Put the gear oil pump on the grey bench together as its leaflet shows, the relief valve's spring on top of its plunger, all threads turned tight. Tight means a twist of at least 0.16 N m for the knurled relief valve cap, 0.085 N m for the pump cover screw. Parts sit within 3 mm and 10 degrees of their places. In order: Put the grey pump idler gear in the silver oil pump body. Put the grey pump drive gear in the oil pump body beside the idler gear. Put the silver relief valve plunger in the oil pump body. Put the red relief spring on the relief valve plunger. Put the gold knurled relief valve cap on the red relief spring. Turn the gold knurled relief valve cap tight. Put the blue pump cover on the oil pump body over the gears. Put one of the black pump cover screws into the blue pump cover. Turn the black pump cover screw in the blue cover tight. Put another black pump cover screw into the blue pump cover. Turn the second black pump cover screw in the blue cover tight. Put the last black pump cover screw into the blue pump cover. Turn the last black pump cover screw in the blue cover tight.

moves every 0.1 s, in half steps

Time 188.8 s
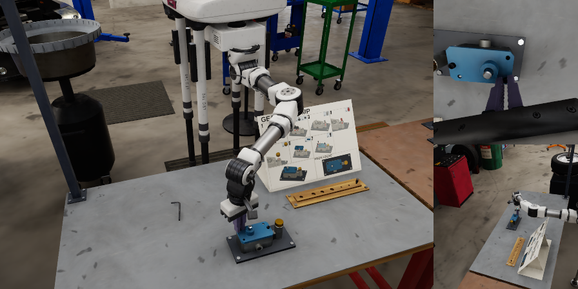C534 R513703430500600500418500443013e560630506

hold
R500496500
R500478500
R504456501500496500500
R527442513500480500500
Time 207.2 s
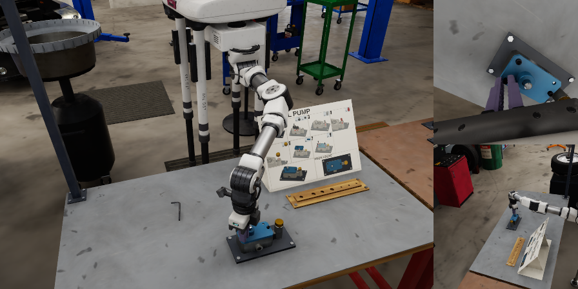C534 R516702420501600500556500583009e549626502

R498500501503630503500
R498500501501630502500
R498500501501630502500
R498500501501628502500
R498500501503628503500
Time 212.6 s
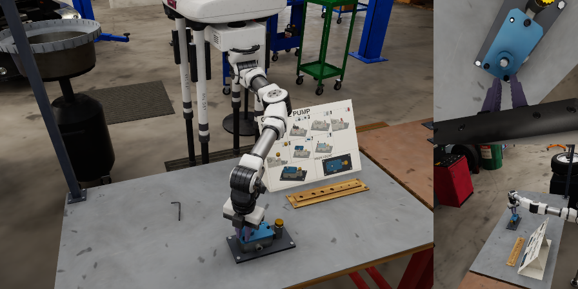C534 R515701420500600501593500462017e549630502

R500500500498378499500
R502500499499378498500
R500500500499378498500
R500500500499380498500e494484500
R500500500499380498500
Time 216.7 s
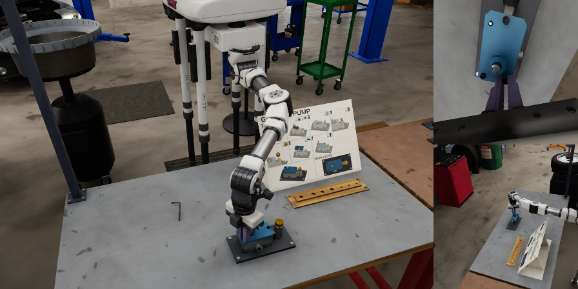C534 R516702420500600500560500420009e550631503

R498500501501630502500
R498500501502630501500
R498500501502628501500
R498500501502628501500
R498500501501628502500
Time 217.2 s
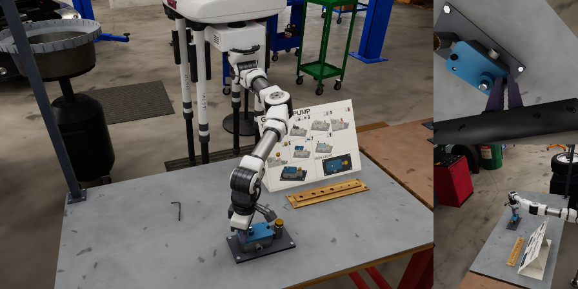C534 R516702420501600500455500411009e551632503

R498500501501630502500
R498500501503630503500
R498500501502628501500
R498500501502628501500
R498500501501618502500
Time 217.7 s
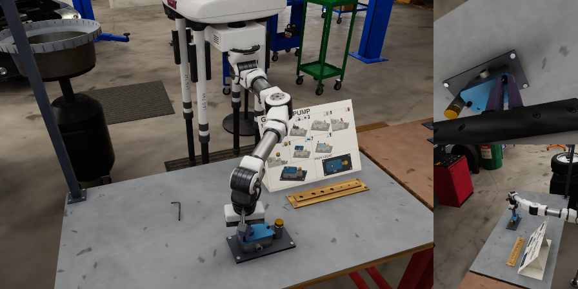C534 R516702420501600500400501500009e551633503

R498500501501576502500
hold
hold
R498500501500500500510
R498500501500500500508
hold
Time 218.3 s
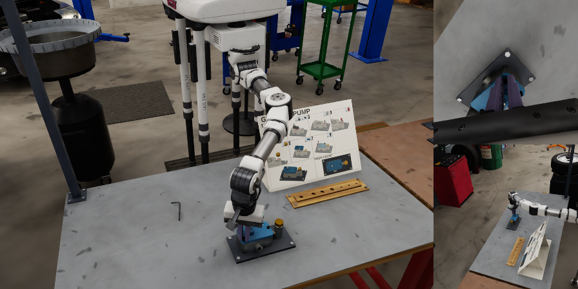C534 R516702420501600500403501523012e551634503

hold
hold
R500498500500486500500
R499492498500468500500
R499490498500438500500
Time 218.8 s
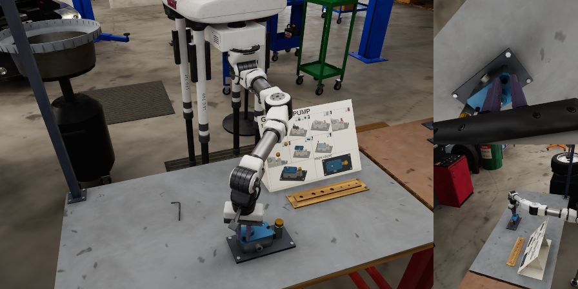C534 R515701420500600500400500509017e551633503

R499492496500408500500
R499498496499388498500
R499500498499380498500
R498500501498378499500
R500500500498378499500
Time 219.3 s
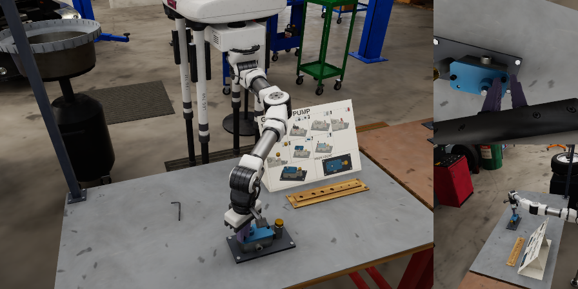C534 R515701420500600500429500430017e550632502

R500500500499380498500
R500500500500380500500
R500500500499380498500
R500500500499378498500
R500500500499378498500
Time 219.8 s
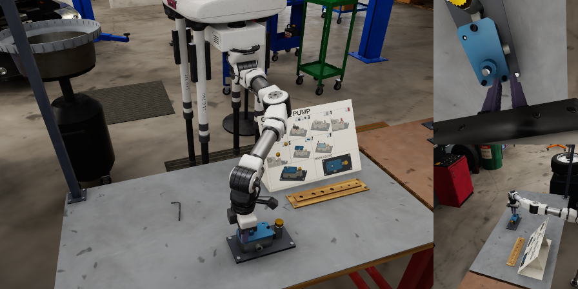C534 R515701420500600501524500403017e549632502

R500500500498378499500e500486500
R500500500498380499500
R500500500498380499500
R500500500500380500500
R500500500499378498500
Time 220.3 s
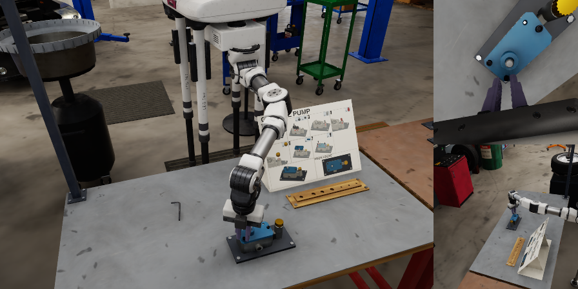C534 R515701420500600500598500482017e549629502

R500500500499378498500
R498500501499378498500
R500500500498380499500
R500500500498380499500
R502500499499380498500
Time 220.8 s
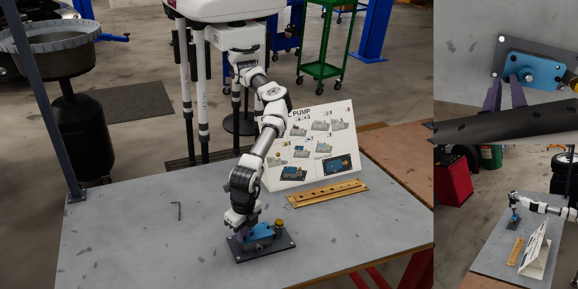C534 R515701420500600500565500576017e549628502

R500498500499378498500
R500500500499378498500
R501500502499378498500
R502500501500378500500
R501500502498380499500
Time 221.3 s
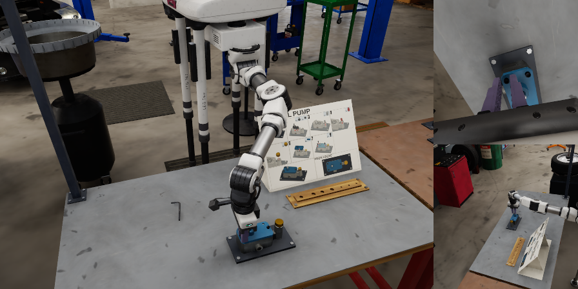C534 R515701420500600501467499594017e548626502

R503504503499396498500
R503508503499424498500
R502510501500454500500
hold
hold
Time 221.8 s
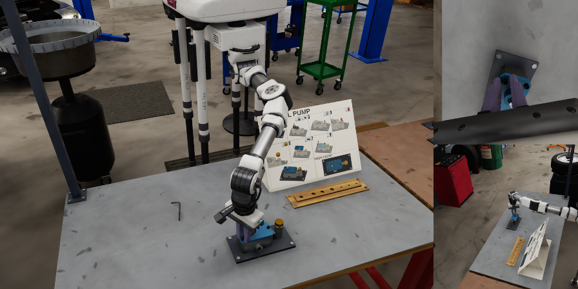C534 R515702420500600500427500568017e549626502

hold
R500500500500500500484
hold
hold
hold
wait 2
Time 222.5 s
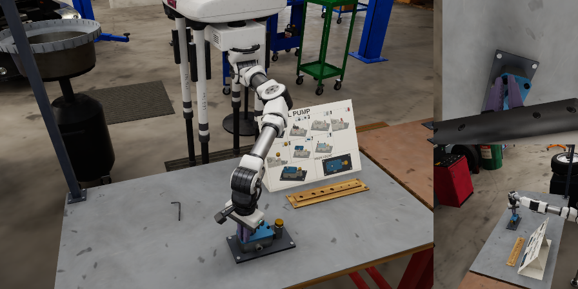C534 R516702420500600500427500568009e549626502

R498500501500512500500
R498500501500554500500
R498500501501598502500
R498500501501624502500
R498500501502630501500
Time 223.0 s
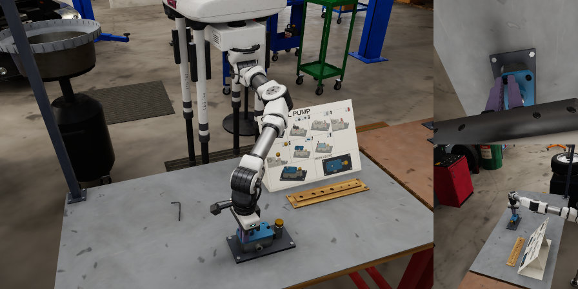C534 R516702420500600500474500596009e549627502

R498500501502630501500
R498500501501628502500
R498500501501628504500
R498500501501630502500
R498498501501630502500
